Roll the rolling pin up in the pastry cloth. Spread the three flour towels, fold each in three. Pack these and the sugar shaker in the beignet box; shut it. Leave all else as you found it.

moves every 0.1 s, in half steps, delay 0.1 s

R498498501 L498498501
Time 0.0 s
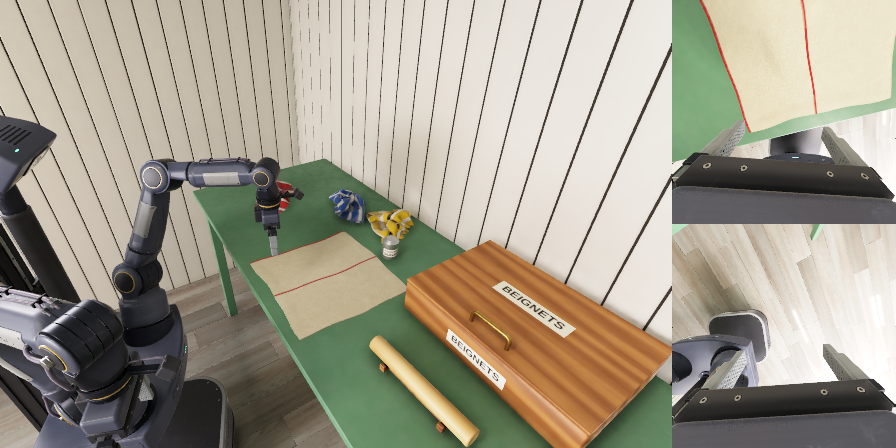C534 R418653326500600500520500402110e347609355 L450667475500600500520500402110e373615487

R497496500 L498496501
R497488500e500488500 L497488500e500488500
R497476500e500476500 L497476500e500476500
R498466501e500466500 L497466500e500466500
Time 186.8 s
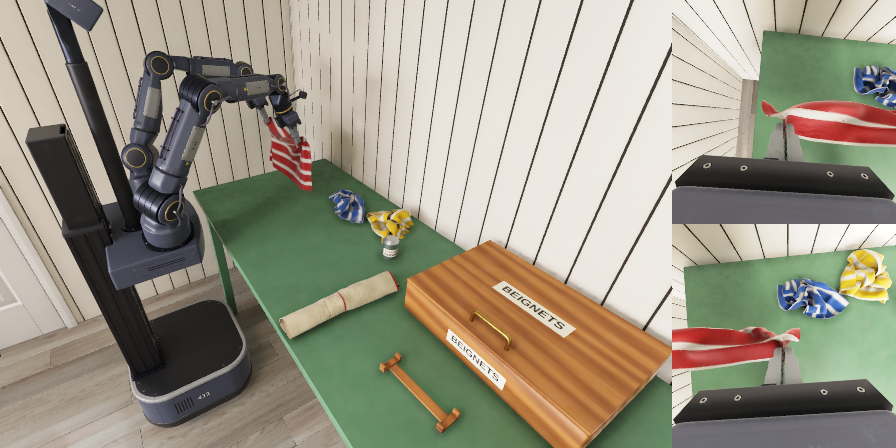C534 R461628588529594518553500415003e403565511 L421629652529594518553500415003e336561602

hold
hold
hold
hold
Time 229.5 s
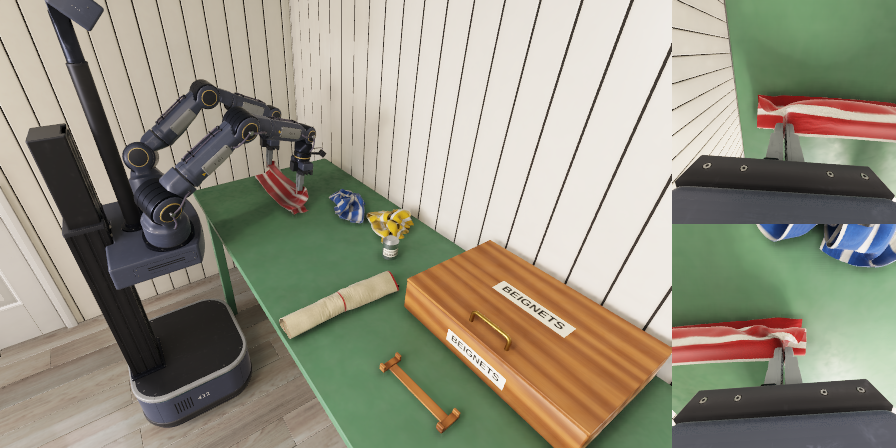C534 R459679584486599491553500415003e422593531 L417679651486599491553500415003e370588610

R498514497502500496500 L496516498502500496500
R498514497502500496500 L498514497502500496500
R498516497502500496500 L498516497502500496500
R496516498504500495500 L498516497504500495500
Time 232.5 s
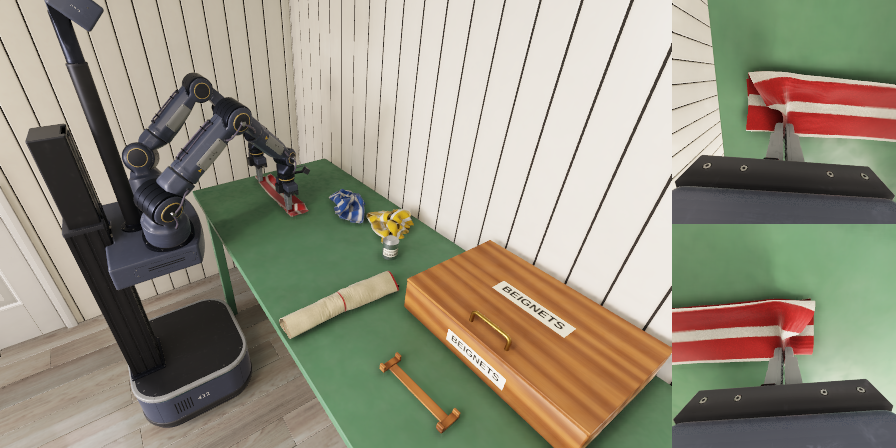C534 R447697577500600500553500415003e418585527 L406697644500600500553500415003e366581607

R499512498500500500510 L499512498500500500510
R501510494500500500509 L497510502500500500509
R505504489500500500520 L494504509500500500520
R506498488 L493500510
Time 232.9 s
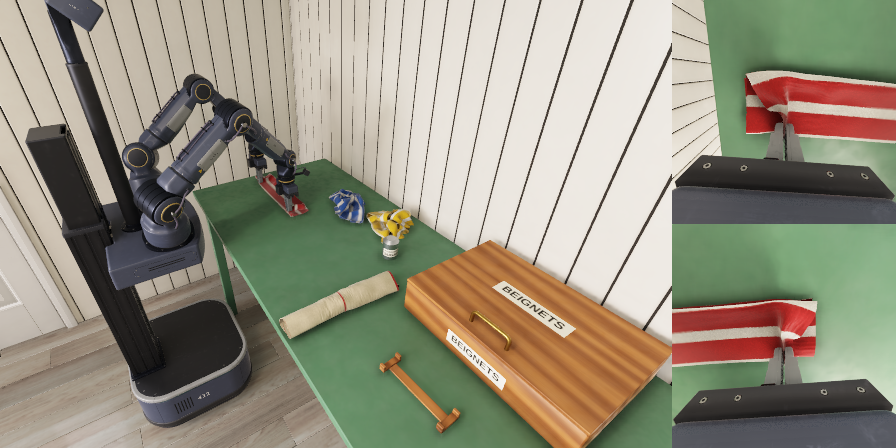C534 R448699577500600500553500415005e418586528 L405699644500600500553500415008e366583608

R506498488500500500523 L491498509500500500522
R505498486 L491498509
R507498485499500498534 L491498511500500500526
R506498488 L493498510
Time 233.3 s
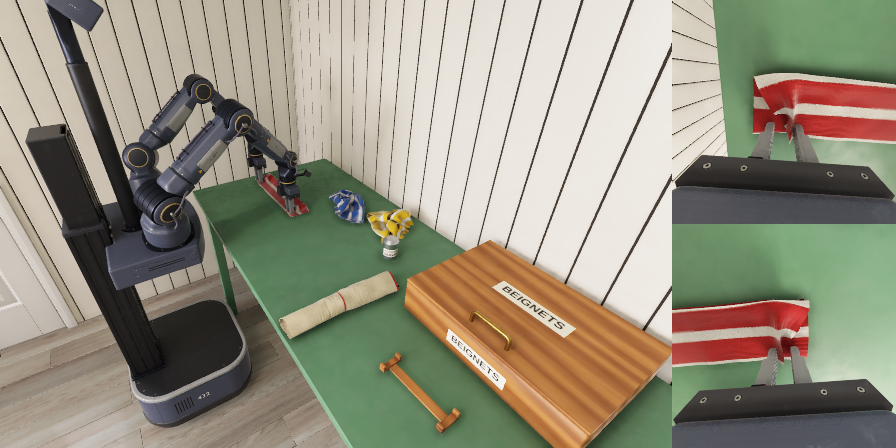C534 R449699574500600500553500415033e419586526 L404699647500600500553500415041e365583610

R505498489 L493498507
L495498504
L497496500
R499486498 L499486498
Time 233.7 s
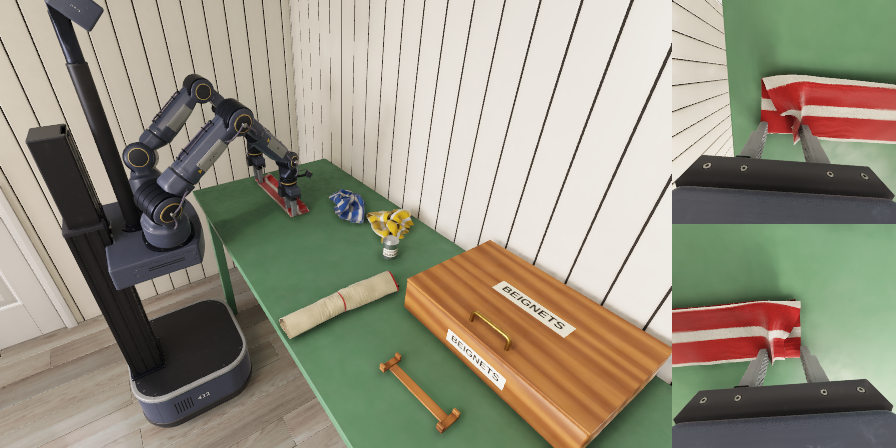C534 R450699573500600500553500415046e420585526 L403699649500600500553500415047e365583611

R499474498 L499474498
R499468498 L499468498
R499468498 L499468498
R499468498 L499466498
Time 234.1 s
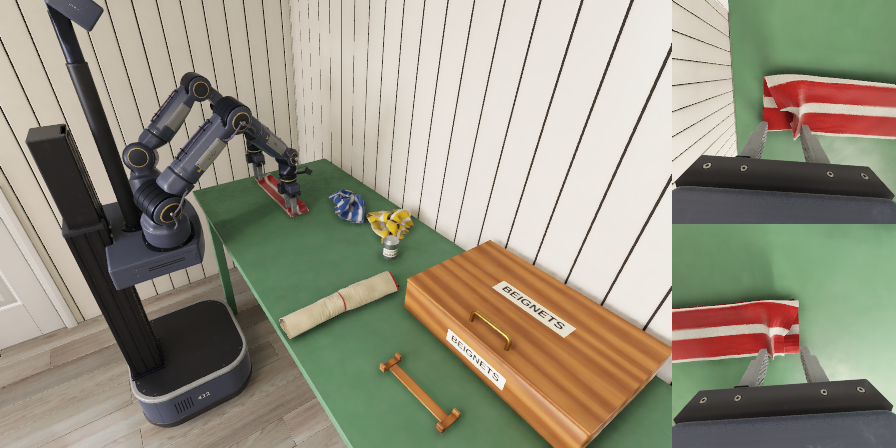C534 R450695573500600500553500415046e418583524 L403695649500600500553500415047e363581610

R500466497 L500466497
R511456495 L510456490
R523446491 L519446482
R531442488 L522440476
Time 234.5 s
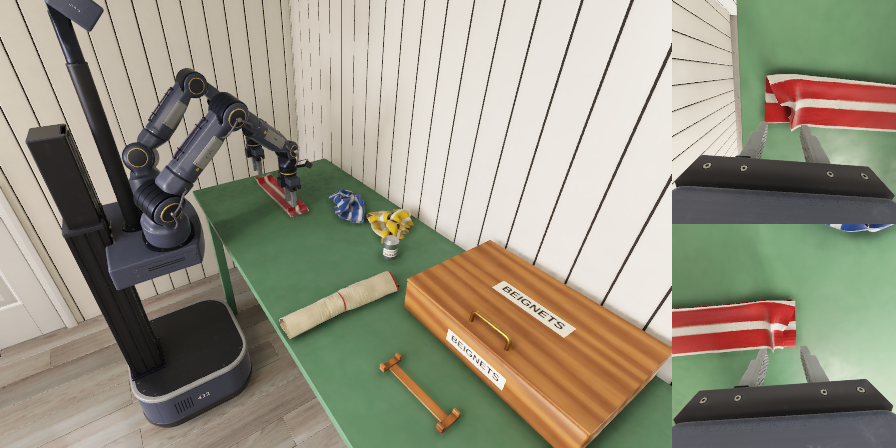C534 R452685572500600500553500415046e417579520 L404686648500600500553500415047e360575606

R531440488 L522440476
R531440488 L524440478
R529442489 L524442478
R529442489 L524442478
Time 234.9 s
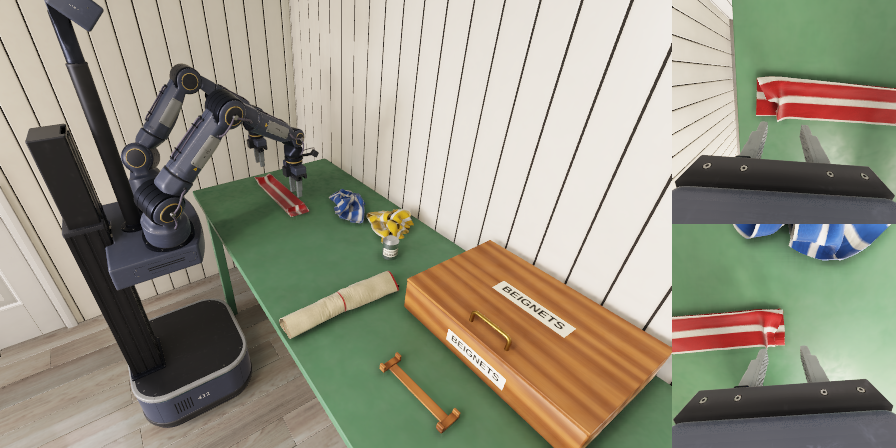C534 R459673570500600500553500415046e416576515 L410673643500600500553500415047e357571601

R529444489 L520444480
R517466493 L511466487
R505488496 Le506498491
hold
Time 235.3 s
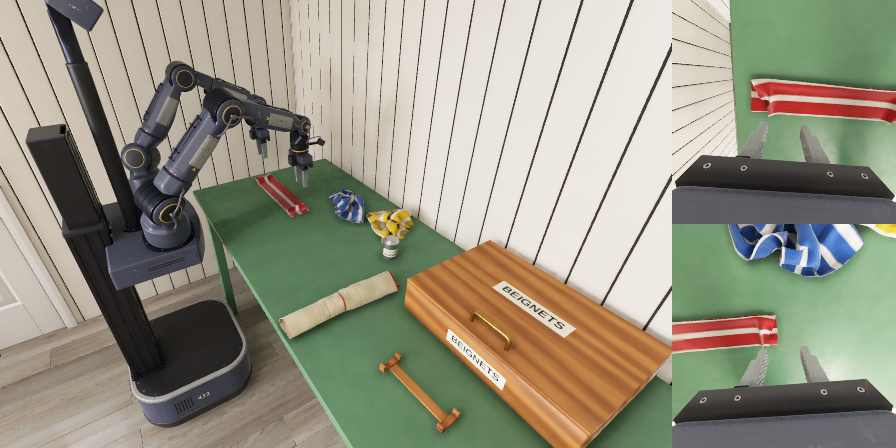C534 R464663568500600500553500415046e416575513 L413664640500600500553500415047e356569599

L499500498
hold
L499498498
R497494500 L499494498
R497482500e506488495 L499482498e500486500
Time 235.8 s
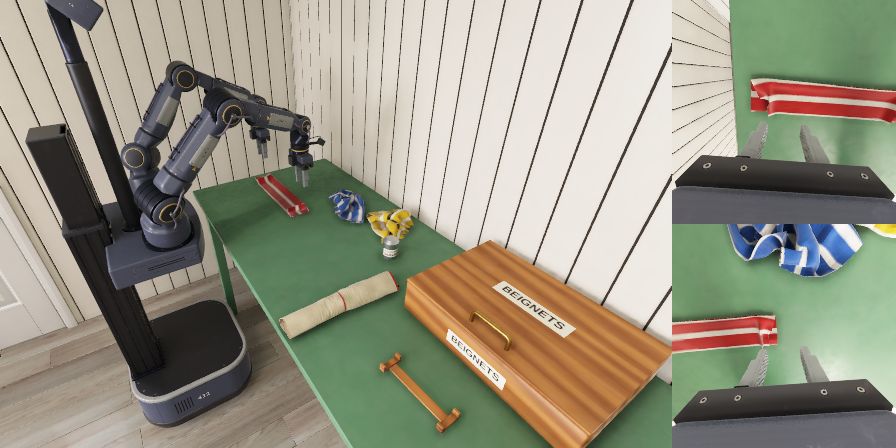C534 R464663568500600500553500415046e416575513 L413664640500600500553500415047e357569598

R499466498e506470495 L499466498e503468500
R499452498e503458498 L499452498e502456499
R497446500e498456501 L497446500e499456498
R497448500e498458501 L497448500e498458501
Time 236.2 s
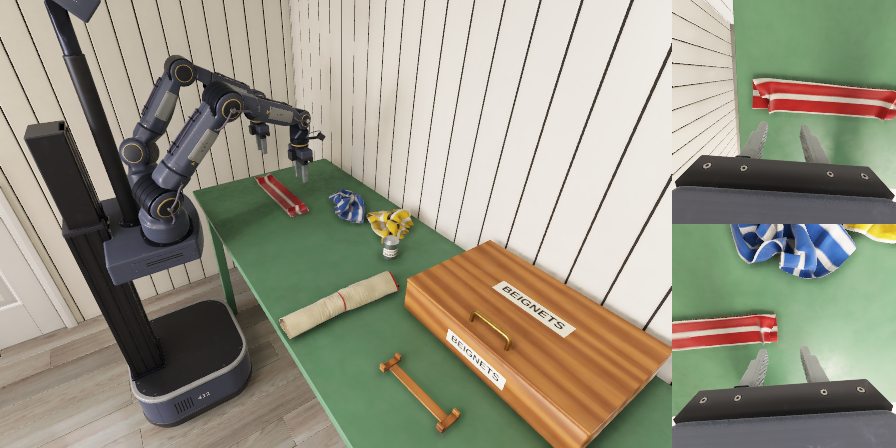C534 R464657568500600500553500415046e417569512 L413657639500600500553500415047e357563598

R499456498e501460502 L499456498e501460502
R499458498e501460502 L499458498e503460500
R499458498e501460502 L499458498e503460500
R497468500e504464502 L499466498e506464501
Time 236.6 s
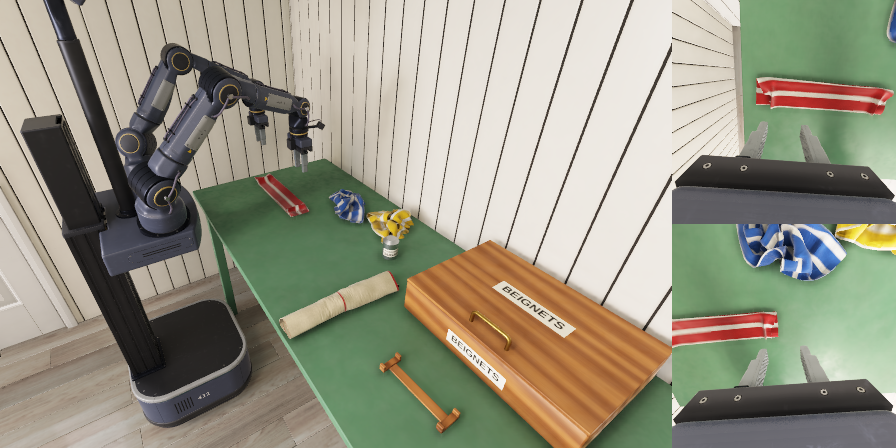C534 R464646568500600500553500415046e416557512 L413646640500600500553500415047e356552598

R497482500e505476504 Le507476503
Re502492503 L497496500
hold
R499498498
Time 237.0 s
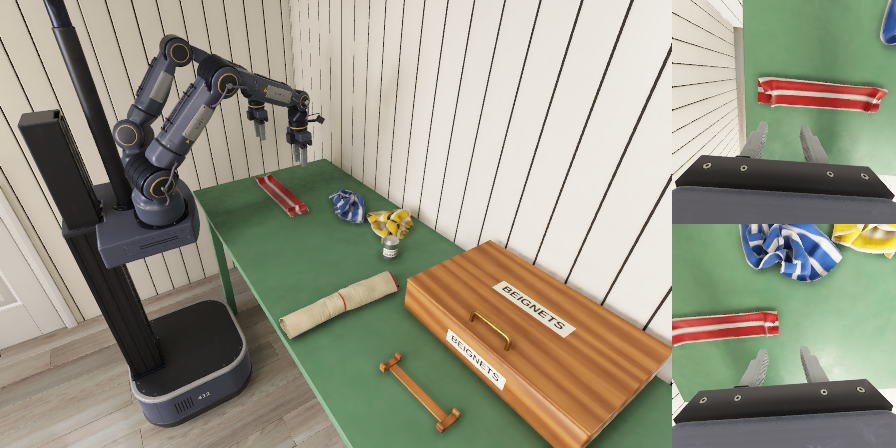C534 R464643568500600500553500415046e417554513 L413643640500600500553500415047e357548598

L499496498
hold
B503495500
B509486500
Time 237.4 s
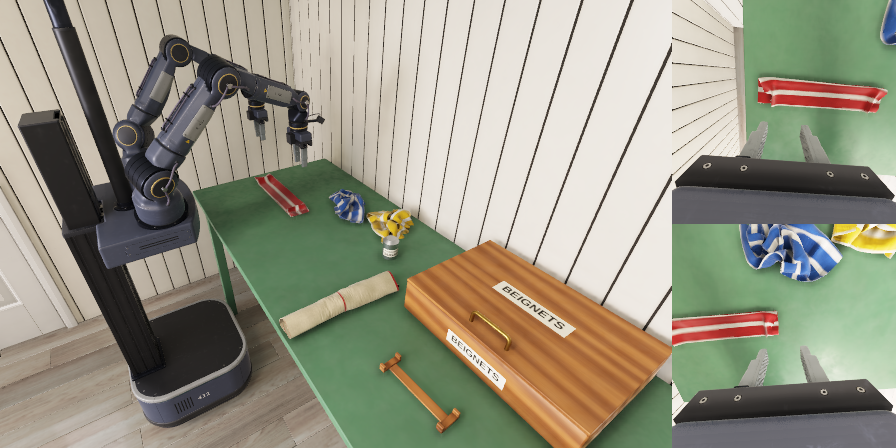C534 R464643568500600500553500415046e417554513 L413643640500600500553500415047e357548598

B517475501
B524465501
B529456501
B532451501
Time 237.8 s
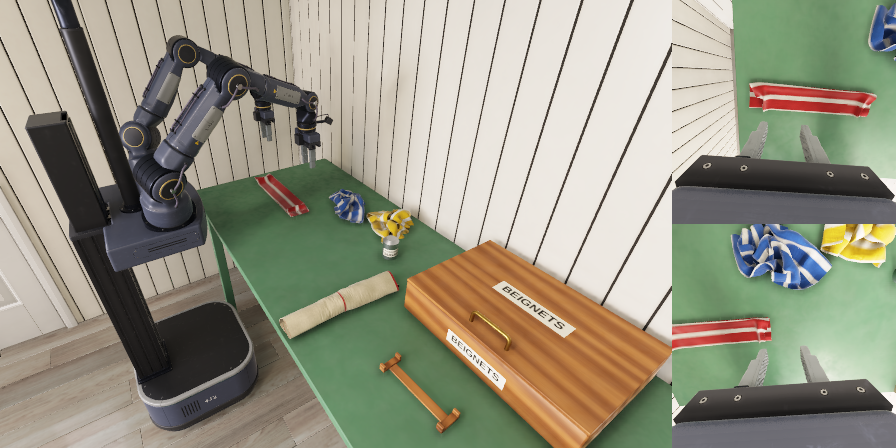C534 R477643562500600499554499416046e433554506 L427643634500600500553500415047e373549591

B534448502
B533450502
B530454501
B526460501
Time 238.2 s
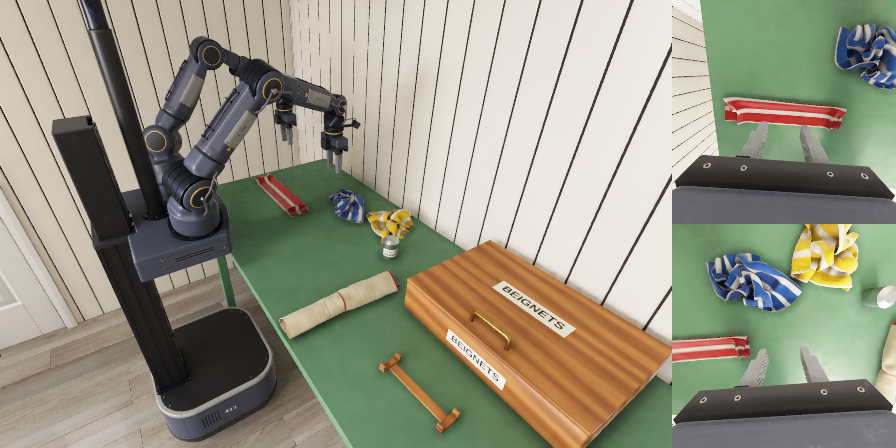C534 R499643553500600500554500416046e451554497 L448643624500600500553500415047e391548582

R494496502502500499500 B522468501
B515478500
B507489500
hold
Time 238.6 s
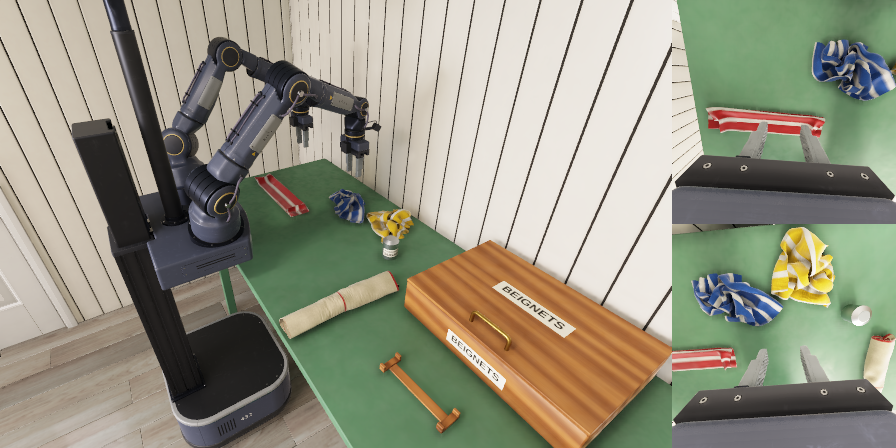C534 R514643546500600500554500416046e467554490 L463643617500600500554500416047e406548575

hold
R497498500
hold
hold
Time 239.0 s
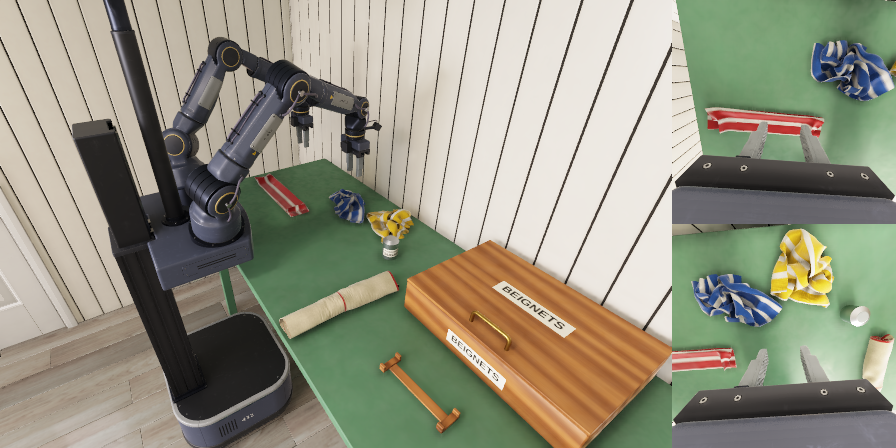C534 R514642546500600500554500416046e467554490 L462643617500600500554500416047e407548575

hold
hold
hold
B507502500
B519505500
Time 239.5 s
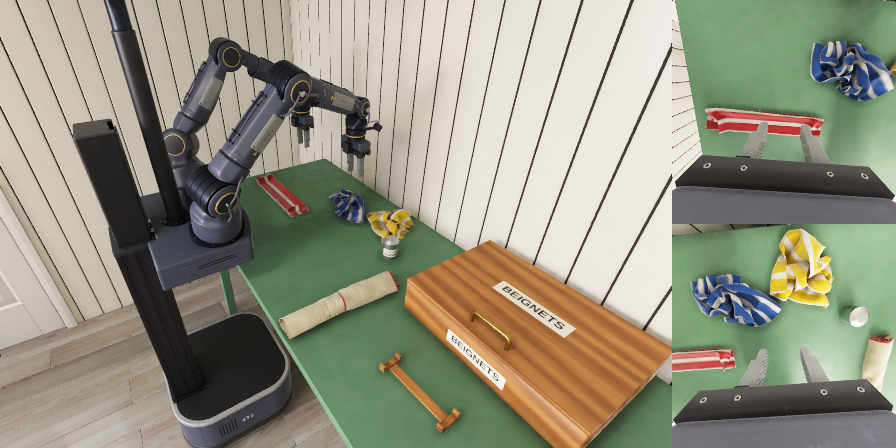C534 R514643546500600500554500416046e467554490 L463643617500600500554500416047e407548575

B530507500
B530507501
B521505501
hold
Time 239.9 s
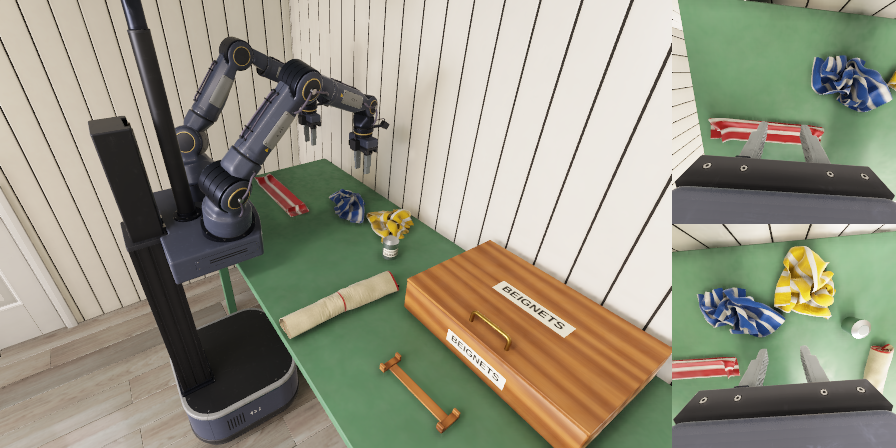C534 R522643554500600500554500416046e475554498 L471643625499600500554500416047e415549583

hold
hold
hold
hold
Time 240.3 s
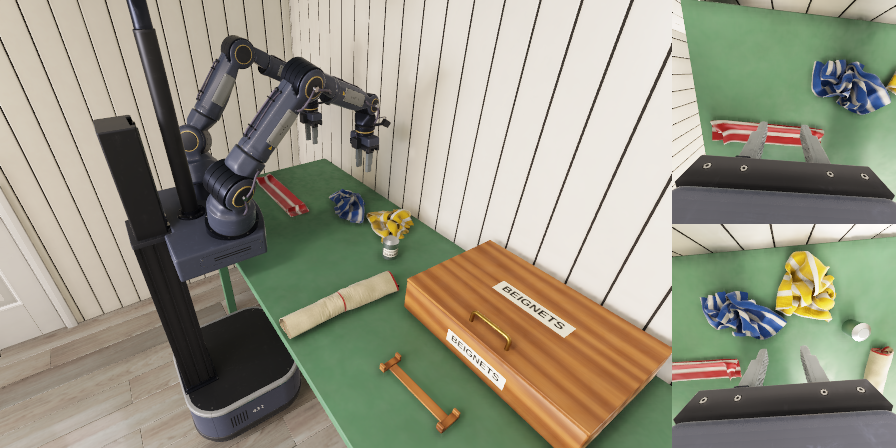C534 R522642555501600500554500416046e476554499 L471642626500600500554500416047e415548584

hold
hold
hold
R489514505502504496500 L508512497500514497500
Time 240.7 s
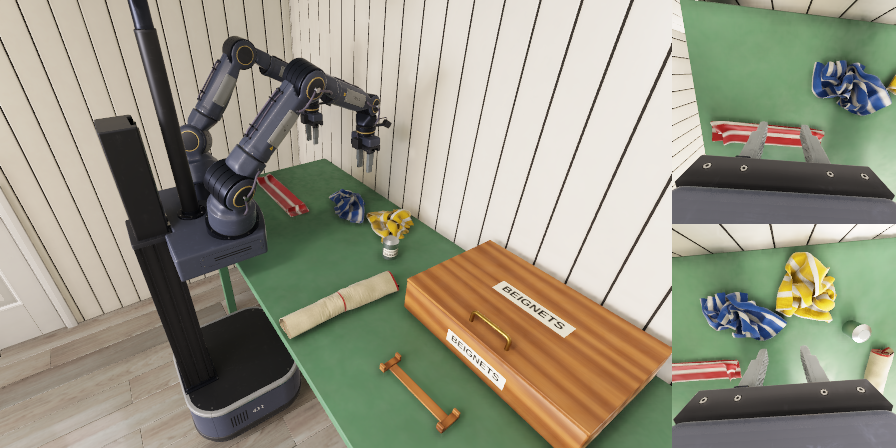C534 R523643555500600500554500416046e476554499 L472643626500600500554500416047e415548584

R481528514503508490500 L518526494498528494500
R473534517505510489500 L521532495497536492500
R475534516505510489500 L519530496499536491500
R476534515505508489500 L521530495499534491500
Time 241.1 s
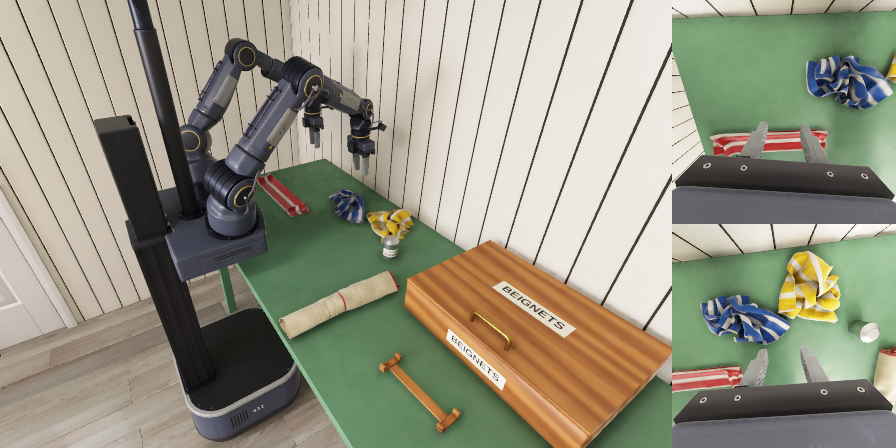C534 R520648558505600502550499413046e474553501 L475647626503600498539497408047e417550587

R475532516505508489500 L521530492499534491500
R475534516503510488500 L521530492499534491500
R475532516503510488500 L520530493499534491500
R476532518505510489500 L521530495500534493500
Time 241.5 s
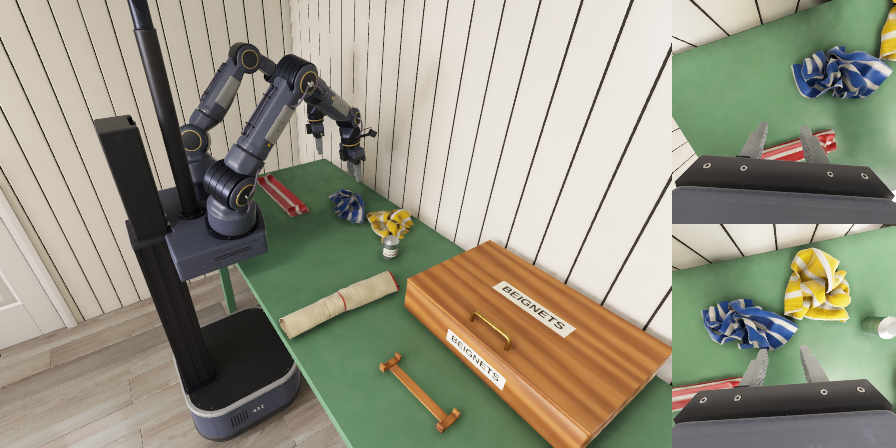C534 R515655562514599504544498410046e470552505 L480654624508600496513495401047e418554591

R476532518505510489500 L520530493500534493500
R476534515505508489500 L521530492499534491500
R476532515505508489500 L521530492497534492500
R476532515505510489500 L520528493499534491500
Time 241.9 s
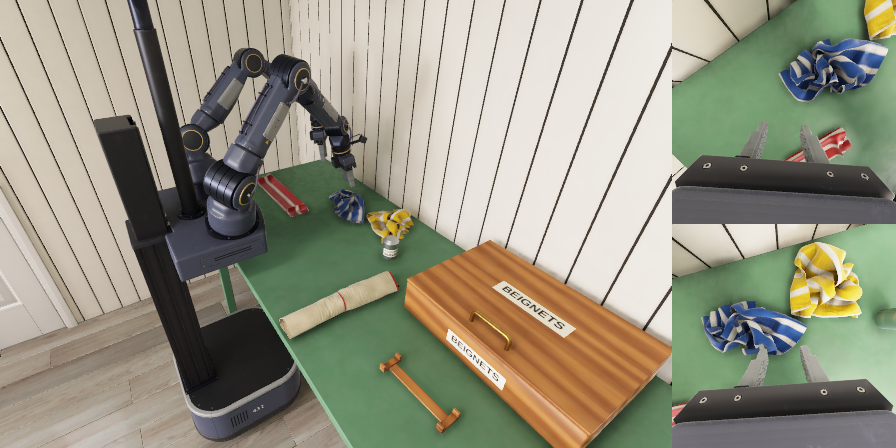C534 R510663565523597506537497407046e465553513 L485661623513599492487494401047e420559596

R475532516505510489500 L520530493499536491500
R475532516505508489500 L520530493499534491500
R476532515503508488500 L520530490498534494500
R475534513503510488500 L521530492500534493500
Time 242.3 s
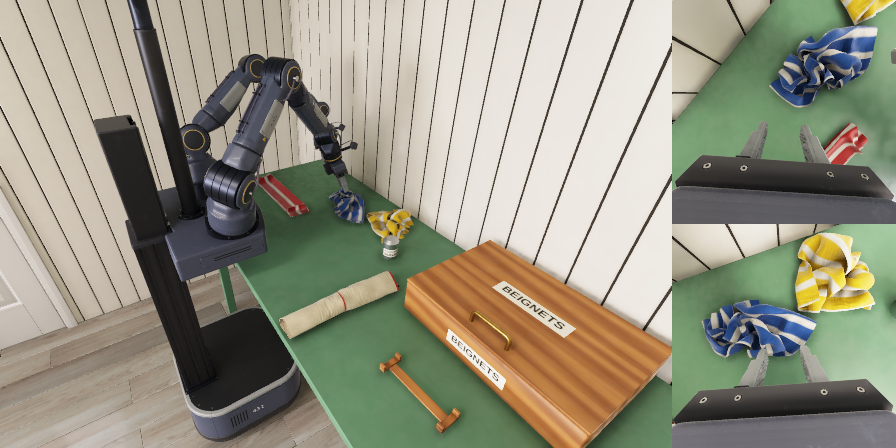C534 R505670569531595508531498405046e458555522 L489668622516598487461494408047e422565602

R476532515505510489500 L520528493499534491500
R476532515505510489500 L519530492499534491500
R476532515505510489503 L519530492499534491500
R475532513505510489500 L519530492499534491500
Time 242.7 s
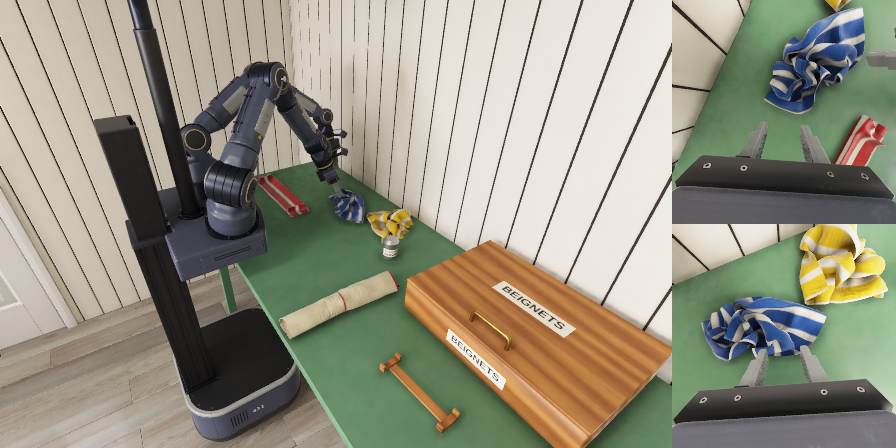C534 R500677573539592508523498403046e446560533 L494675621517597481439496421047e425572606

R475532513505508489500 L520528493499534491500
R476532515505508489500 L520530493498534494500
R478530514503508490503 L519526492498530494500
R486518508503506493500 L511516495499518496500
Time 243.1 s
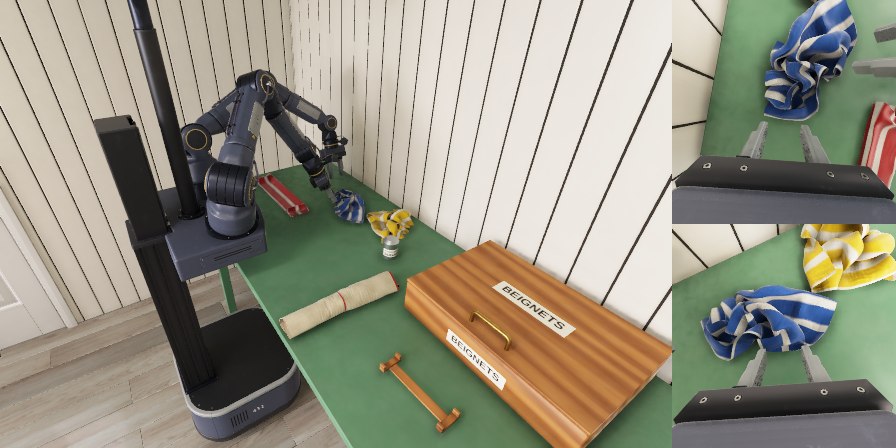C534 R495685577547588508516500401049e433569542 L498682620517596475420498440047e428582610

L502504496500506497500
hold
hold
hold
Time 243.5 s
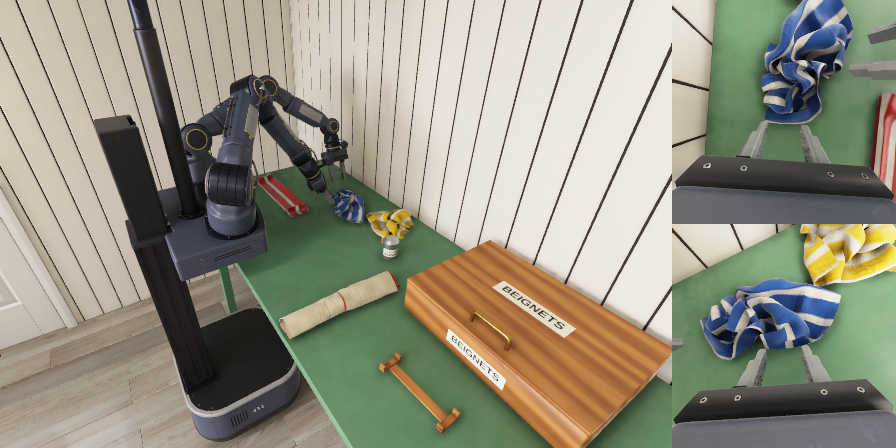C534 R493687578550586507514500401049e428572545 L500684619517595474415500447047e428585611

hold
R503508498 L501510494
R509520499 L504524492
R514524499 L504532492
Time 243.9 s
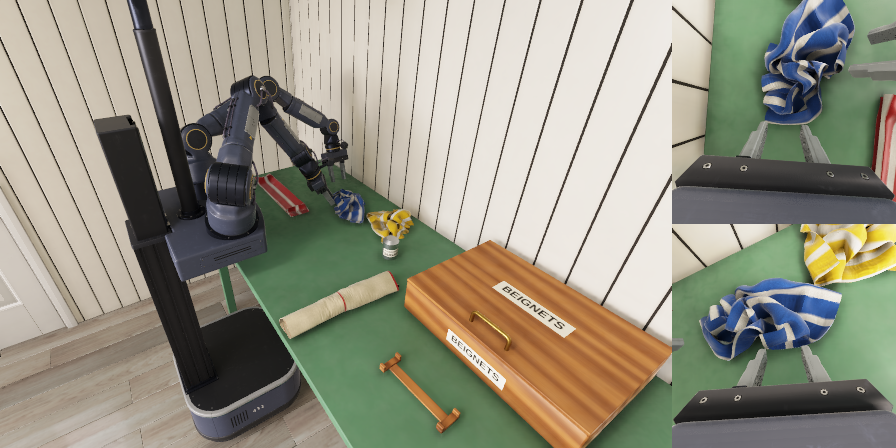C534 R493689578550587507514500401049e428573545 L500686619517595474415500447047e429585611

R514522499 L503530490
R513522498 L503528490
R512520499 L503528490
R512522499 L503528493
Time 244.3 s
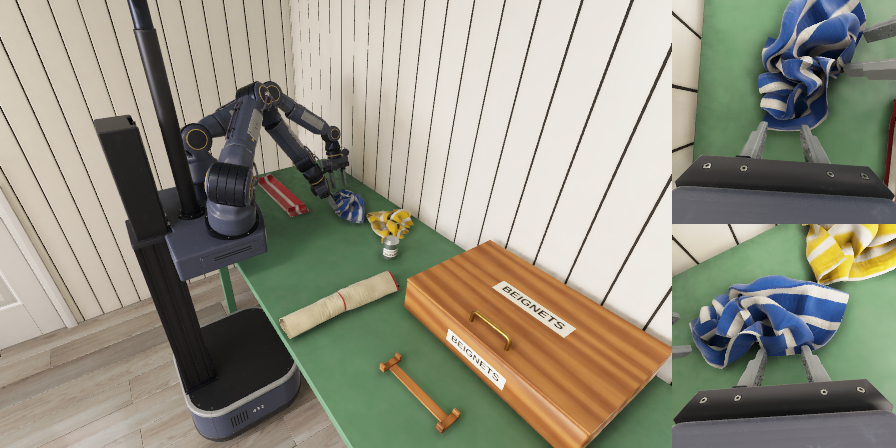C534 R497694578550587507514500401049e431578548 L501693617517595474415500447047e431590611

R512520499 L503528493
R509516499500500500497 L503520493
R506510498500500500496 L501512494
R503506498500500500509 L501506494
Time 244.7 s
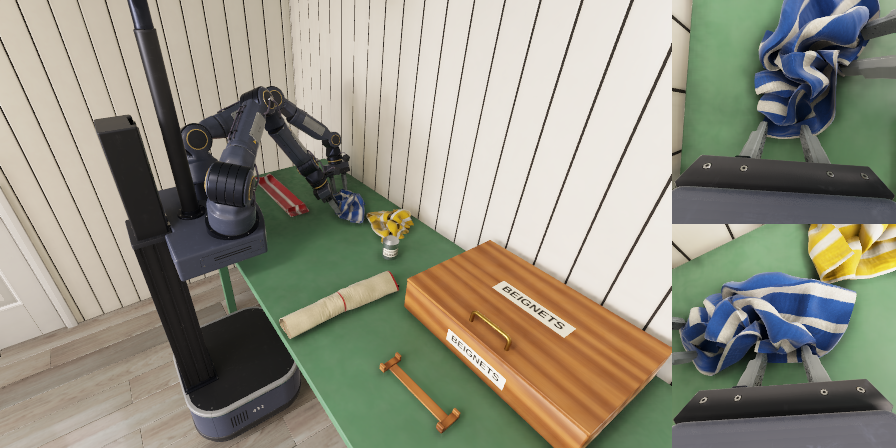C534 R499698578550587507514500401049e433582549 L502698616517595474415500447047e433594611

R503506498 L501506494
R503506498 L501506494
R503506498 L499506496
L499504496
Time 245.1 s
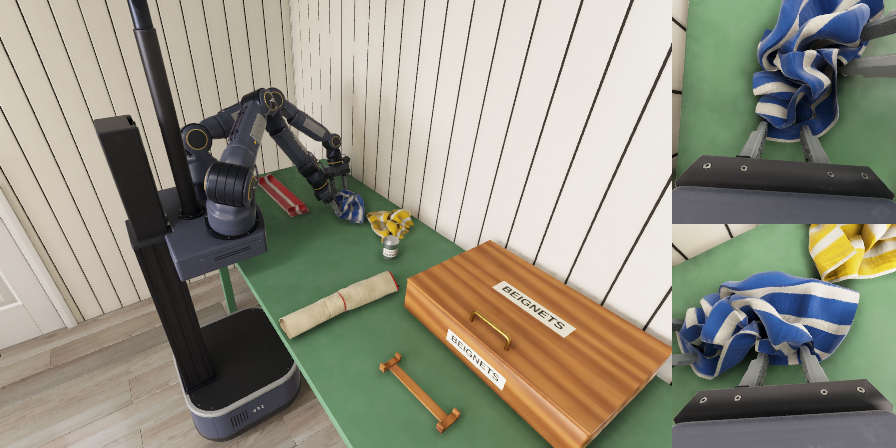C534 R500699579550587507514500401048e434583550 L502700616517595474415500447047e433596611

hold
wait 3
R500506497500500500496 L499504496500502500497
Le508506494
L499504496500500500500
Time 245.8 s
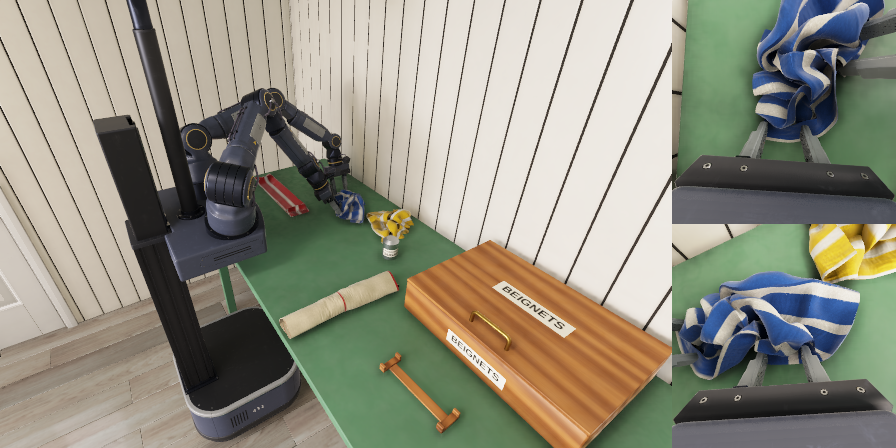C534 R500699579550586507514500401045e434584550 L502700616517595474415500447047e434596611

hold
hold
L498504497
R502506496501500502496 L498504497500500500496
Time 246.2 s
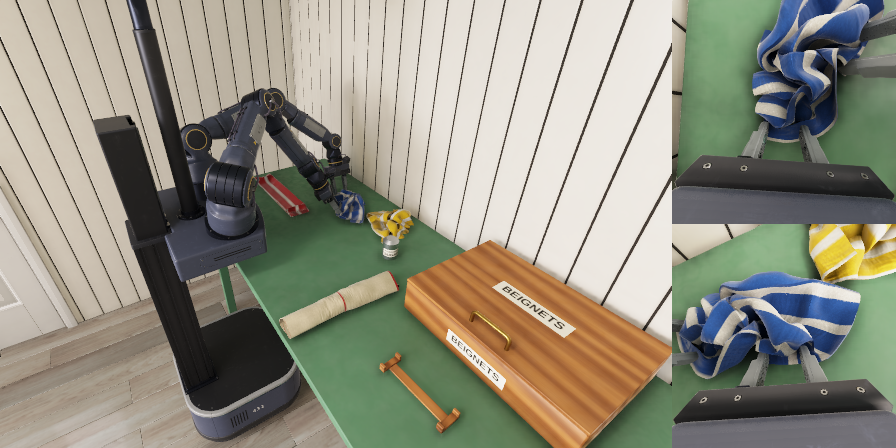C534 R500699579550586507514500401044e434584550 L502700616517595474415500447044e434596610

hold
hold
hold
R500506497500500500496 L498504497500500500496
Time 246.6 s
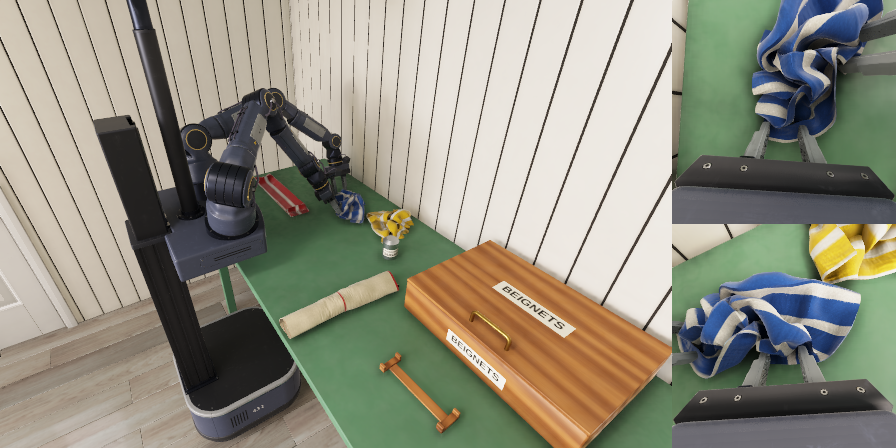C534 R500699579550587507514500401040e435584550 L502700616517595474415500447040e434596610

hold
hold
hold
R499506496501500502496 L498504497501500502496
hold
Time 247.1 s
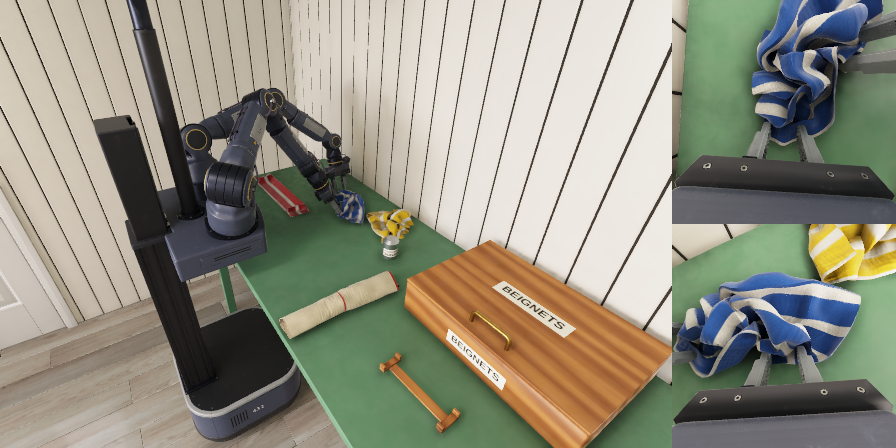C534 R500699579550587507514500401033e435584550 L502700616517595474415500447032e434596610

L498504497500500500500
hold
hold
hold
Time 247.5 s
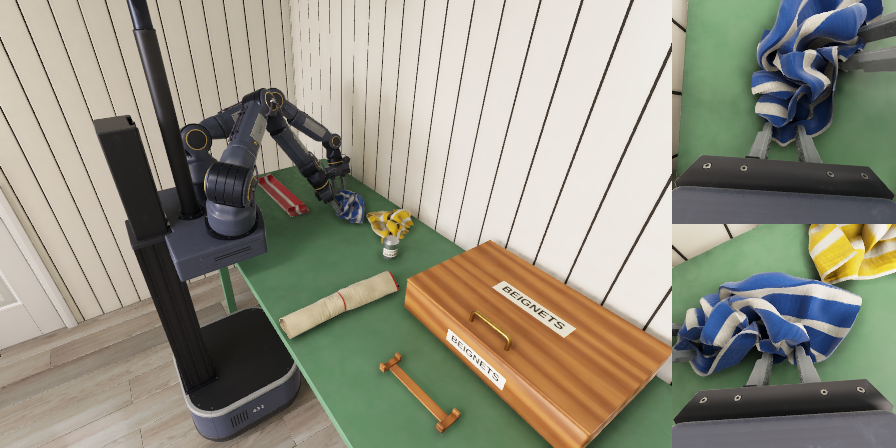C534 R500699579549587507514500401032e435583550 L502700616517595474415500447032e434596610

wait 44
R499506496500500500495 L498504497500500500496
hold
L496504495
hold
hold
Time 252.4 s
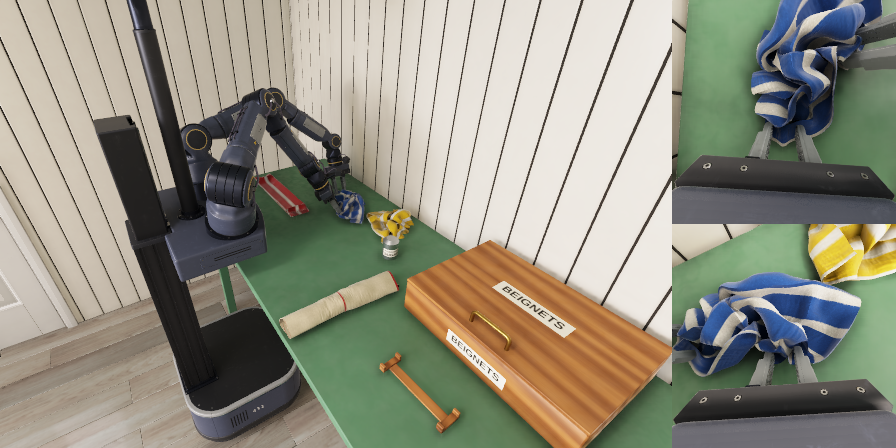C534 R500699578550586507514500401028e435584550 L502700615517595474415500447032e434596610

hold
hold
hold
R499504498500500500496 L498504497500500500495
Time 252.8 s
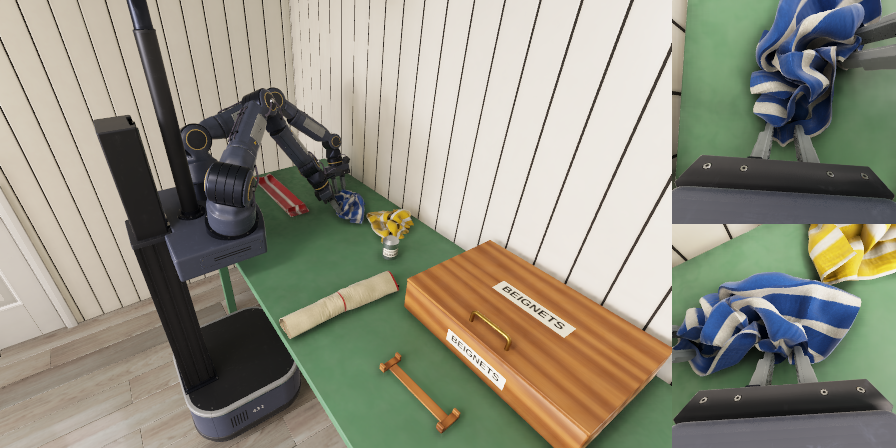C534 R500699578550586507514500401028e435584550 L502700615517595474415500447029e434595610

hold
hold
hold
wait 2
R499504496501500502496 L498504497501500502496
